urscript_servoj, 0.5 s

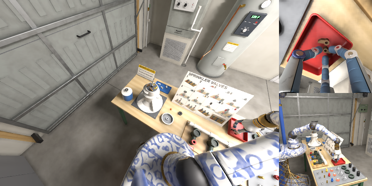R joints 41 59 11 69 -11 53 -125, 542 -332 753, 0 1 -100, -12 99 0, 19, tips 0 -17 147, 16 8 147, -15 9 147. Torso joints 470. Base. Camera 1 190 1484, 48 31 -82, 54 -84 0
servoj([0.7092, 1.0341, 0.1869, 1.2034, -0.1931, 0.9194, -2.1813])
rq_move(221)
set_thumb([0.000, -0.017, 0.147])
set_index([0.016, 0.008, 0.147])
set_middle([-0.015, 0.009, 0.147])
set_torso([0.470])
set_base([0.000, 0.000, 0.0000])

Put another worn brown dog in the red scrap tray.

servoj([0.7085, 0.8045, 0.2302, 1.3502, -0.1970, 1.0079, -2.2209])
rq_move(220)
set_index([0.015, 0.008, 0.147])
set_middle([-0.015, 0.008, 0.147])
set_base([0.000, 0.000, 0.0002])
